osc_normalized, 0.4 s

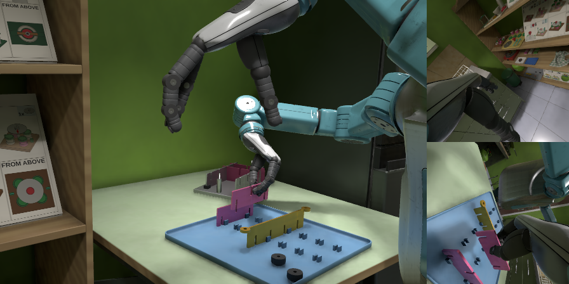R 277 -497 92, 42 26 -87, -45 89 5, 0, tips 15 41 124, 21 55 125, 5 56 125. L 542 5 337, -1 0 -100, -100 0 1, 96, tips 15 12 123, 21 -106 124, 4 -106 125. Base. Camera 708 470 400, -31 -93 -18, -95 31 3

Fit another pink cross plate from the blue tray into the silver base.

[-0.078, -0.360, 0.161, 0.000, -0.006, -0.414, 1.00, 0.000, 0.000, 0.000, 0.000, 0.000, 0.000, 0.000, 0.000, 0.000, 0.000, 0.000, 0.000, 0.000, 0.000, 0.000, -1.00, 0.000, 0.000, 0.000, 0.000, 0.000, 0.000, 0.000, 0.000, 0.000, 0.000, 0.000, 0.000]
